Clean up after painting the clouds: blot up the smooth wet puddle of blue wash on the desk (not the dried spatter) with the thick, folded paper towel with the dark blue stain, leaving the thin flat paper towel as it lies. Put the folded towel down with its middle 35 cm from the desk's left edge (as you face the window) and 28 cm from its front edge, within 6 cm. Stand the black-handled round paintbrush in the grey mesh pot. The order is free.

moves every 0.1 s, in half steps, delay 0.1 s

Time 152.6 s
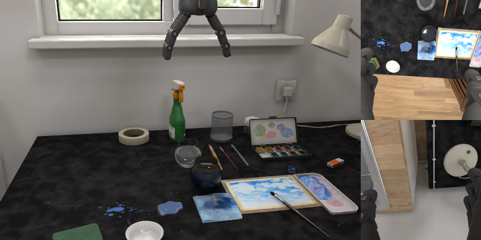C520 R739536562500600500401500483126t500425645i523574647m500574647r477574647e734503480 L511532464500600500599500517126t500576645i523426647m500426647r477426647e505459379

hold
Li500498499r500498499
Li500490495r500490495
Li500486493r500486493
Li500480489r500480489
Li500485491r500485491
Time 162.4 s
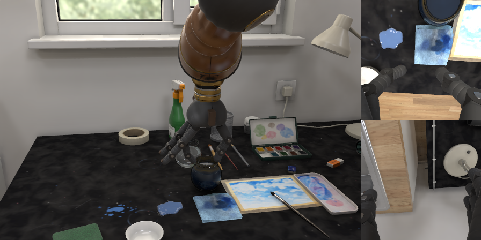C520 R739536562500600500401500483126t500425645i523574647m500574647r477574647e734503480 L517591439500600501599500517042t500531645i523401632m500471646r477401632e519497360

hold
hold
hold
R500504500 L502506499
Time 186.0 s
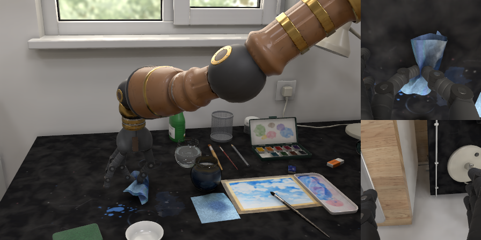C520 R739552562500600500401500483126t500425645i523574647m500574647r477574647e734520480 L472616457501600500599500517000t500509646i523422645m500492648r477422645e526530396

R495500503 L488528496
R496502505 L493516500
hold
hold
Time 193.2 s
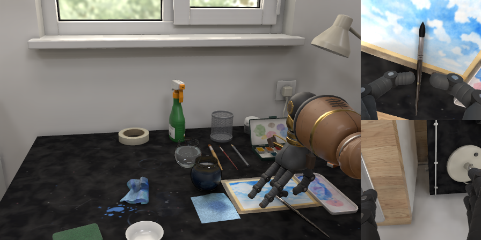C520 R739552562500600500401500483126t500425645i523574647m500574647r477574647e734519480 L572619442496600498590505543019t500521628i523397629m500484630r477398629e584557358

hold
L498500501i500499499r500498498
Lr500498498
hold
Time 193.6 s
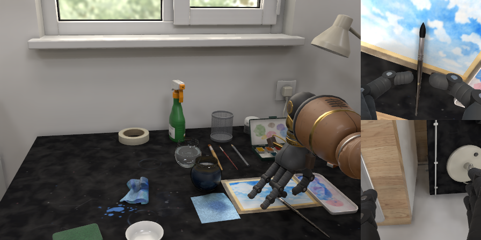C520 R739552562500600500401500483126t500425645i523574647m500574647r477574647e734519480 L571619443496600498590505543020t500520629i523399630m500482631r477402633e584557359

Lr500498498
hold
L499504498
L496514498499498503500
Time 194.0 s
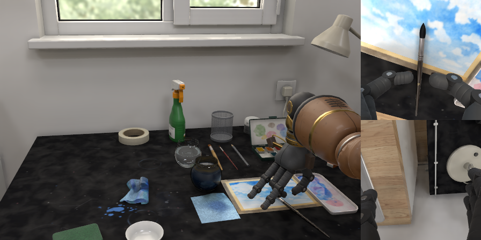C520 R739552562500600500401500483126t500425645i523574647m500574647r477574647e734519480 L571619443496600498590505543020t500520629i523399630m500482631r477404635e583557359

L495522496
L496526498
L497524499
L500518500
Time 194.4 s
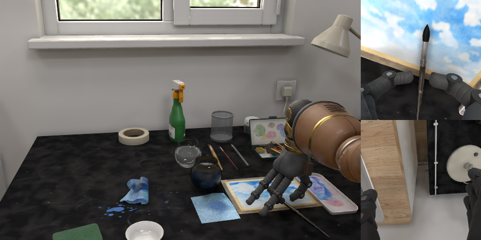C520 R739552562500600500401500483126t500425645i523574647m500574647r477574647e734519480 L570624442495600497589506544020t500520629i523399630m500482631r477404635e584557359

L500510500
hold
L500500500
hold
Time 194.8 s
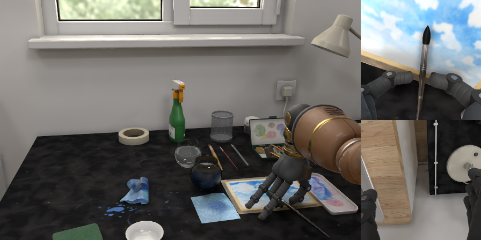C520 R739552562500600500401500483126t500425645i523574647m500574647r477574647e734519480 L570626442495600498590506544020t500520629i523399630m500482631r477404635e584557359

hold
Lt500495500m500505500r500493494
hold
Lm500505500
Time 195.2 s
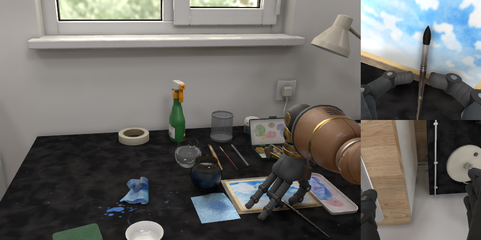C520 R738552562500600500401500483126t500425645i523574647m500574647r477574647e734519480 L570626442495600498589506544017t500518629i523399630m500484631r477403634e584557359

L500500500t500496500m500505500
L501500502m500505500
Lt500497500m500505500
Lt500496500m500505500
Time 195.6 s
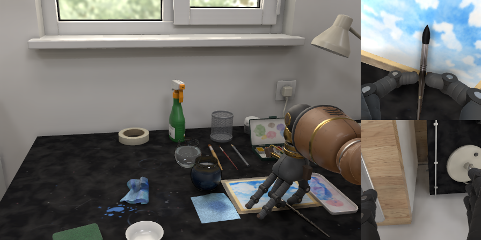C520 R739552562500600500401500483126t500425645i523574647m500574647r477574647e734519480 L570626442495600498590506544007t500514629i523399630m500490631r477399631e585557359

Lt500496500m500505500
Lt500500499i500499499m500502498
R497498499 Lt500499498i500501500m500505496r500500499
Lt500497497i500504503m500508494r500504503
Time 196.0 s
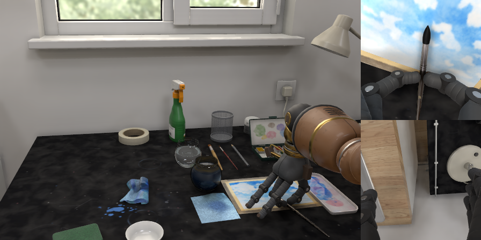C520 R739552562500600500401500483126t500425645i523574647m500574647r477574647e734519480 L570626442495600498590506544003t500513629i523399631m500492631r477399631e585557359

Li500506505m500506496r500506505
L500498500t500495498i500505504m500507497r500506504
L500492500t500495497i500504503m500508496r500504503
R500500500 L500486500i500504502r500503502
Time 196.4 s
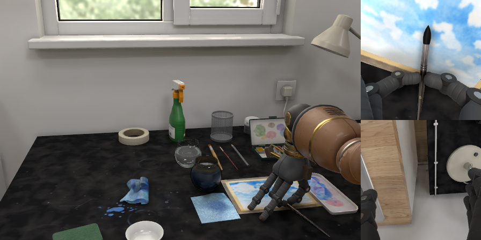C520 R739552562500600500401500483126t500425645i523574647m500574647r477574647e734519481 L570626442495600498589506544003t500513629i523407637m500493630r477408638e584557359

L499480498t500494497i500503502
L499476498
L500472500r500499499
L500474500
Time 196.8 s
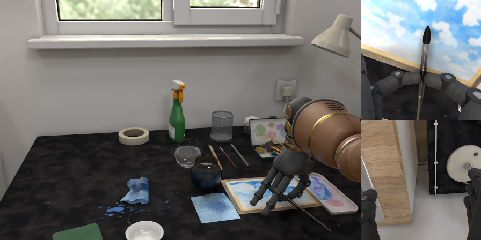C520 R738552562500600500401500483126t500425645i523574647m500574647r477574647e734519481 L570621442495600498589506544003t500513629i523413641m500493631r477413641e583557358

L500484500
hold
hold
L496480512507504500500
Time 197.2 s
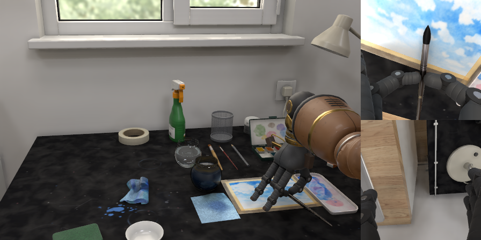C520 R738552562500600500401500483126t500425645i523574647m500574647r477574647e734519481 L570619442495600498589506544003t500513629i523413641m500493631r477415643e583557358

L492460529516510502500
L491444544521518503500
L491436556527522504500
R501498497 L493440566529522505500
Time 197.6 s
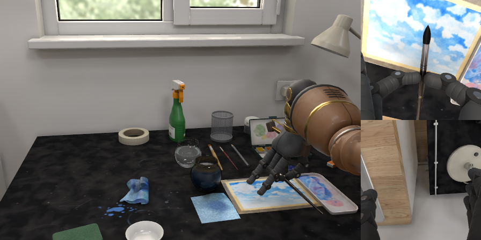C520 R739552562500600500401500483126t500425645i523574647m500574647r477574647e734519480 L569609450494599510593502536003t500513629i523413641m500493631r477415643e580556358

L494450575529522505500
L490460588530522502500
L487470594532520501500
L487474597533518503500
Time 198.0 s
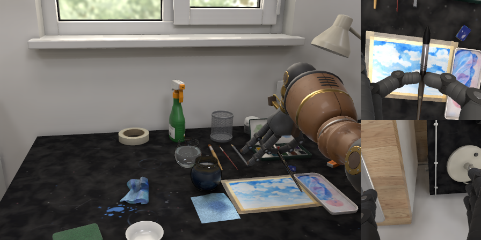C520 R739552562500600500401500483126t500425645i523574647m500574647r477574647e734519480 L567599468495594533598498520003t500513629i523413641m500493631r477415643e575556363

L487474597533518503500
L485470598534516504500
L484466596534514504500
L483460595534514504500
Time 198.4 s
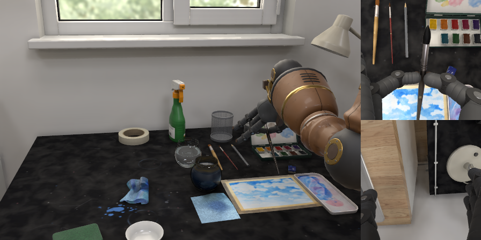C520 R739552562500600500401500483126t500425645i523574647m500574647r477574647e734519481 L564593490499583555600497507003t500513629i523413641m500493631r477415643e571558372

L482456593533514507500
L479450588534512509500
R500498500 L476446585534510509500
L474442581534508509500
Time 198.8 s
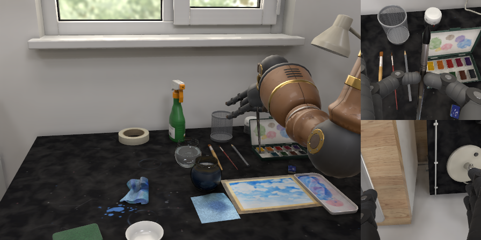C520 R739552562500600500401500483126t500425645i523574647m500574647r477574647e734519480 L560582510501567574600502496003t500513629i523413641m500493631r477415643e568558382

L473438580534506509500
L471436576533504510500
L469434570533502510500
L473442554527502509500
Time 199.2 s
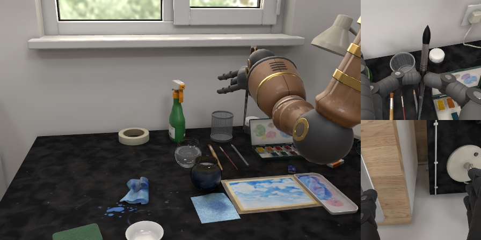C520 R739552562500600500401500483126t500425645i523574647m500574647r477574647e734519481 L554568528501547588599510493003t500513629i523413641m500493631r477415643e564557392

L479456537522500507500
L489474519512500504500
hold
hold
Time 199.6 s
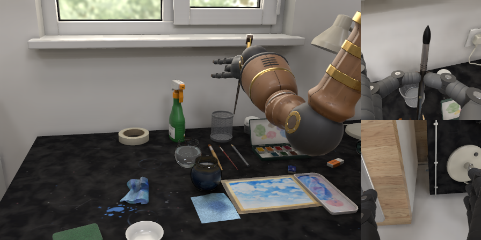C520 R739552562500600500401500483126t500425645i523574647m500574647r477574647e734519481 L551560536500536593599515494003t500513629i523413641m500493631r477415643e562556398

L501500497
hold
L499500498
L496502512502498499500
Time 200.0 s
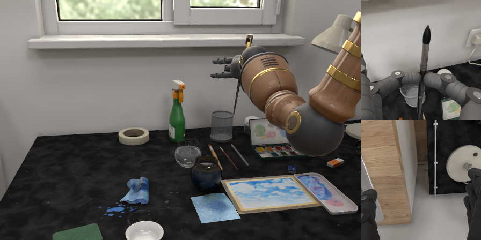C520 R738551562500600500402500483126t500425645i523574647m500574647r477574647e734519481 L551560535500535594599515494003t500513629i523413641m500493631r477415643e562556397

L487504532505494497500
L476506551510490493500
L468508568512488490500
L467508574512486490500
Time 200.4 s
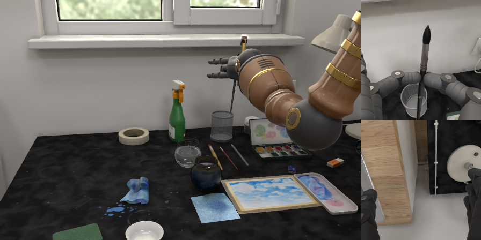C520 R739552562500600500401500483126t500425645i523574647m500574647r477574647e734519481 L547561544496531595599511500003t500513629i523413641m500493631r477415643e564555403

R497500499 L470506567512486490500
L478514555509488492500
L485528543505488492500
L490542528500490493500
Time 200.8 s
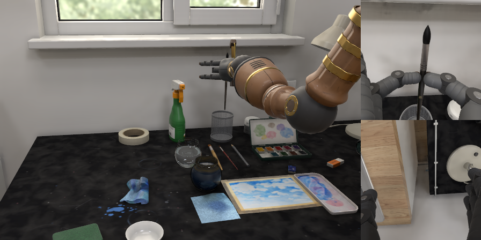C520 R738552562500600500401500483126t500425645i523574647m500574647r477574647e734519481 L541564558490524597599504510003t500513629i523413641m500493631r477415643e567553417

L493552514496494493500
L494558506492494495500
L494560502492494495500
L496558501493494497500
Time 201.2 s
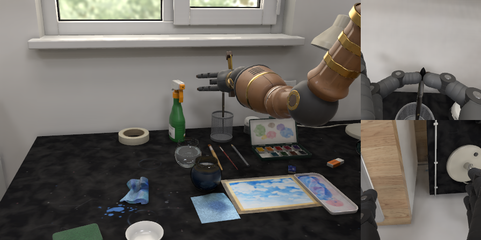C520 R738552562500600500401500483126t500425645i523574647m500574647r477574647e734519481 L540576561486528595599499515002t500512629i523413641m500493631r477415643e570551423

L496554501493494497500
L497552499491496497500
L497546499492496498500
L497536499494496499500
